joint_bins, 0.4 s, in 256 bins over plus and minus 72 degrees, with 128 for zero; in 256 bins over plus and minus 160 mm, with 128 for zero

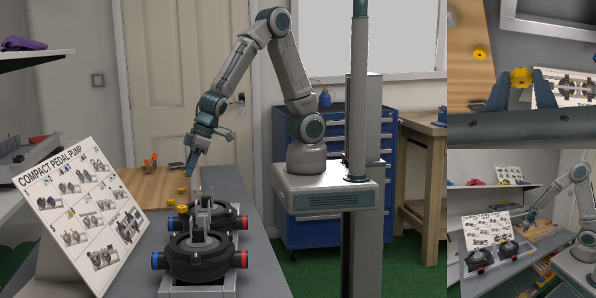R joints -17 14 14 126 -32 21 -132, 482 203 1011, 39 7 -92, -16 99 1, 28. Torso joints 545. Base. Camera 434 1627 1399, -5 -97 -22, -100 6 -4

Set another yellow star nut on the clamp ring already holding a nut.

105 130 128 127 111 129 152 0 128 128 128 128
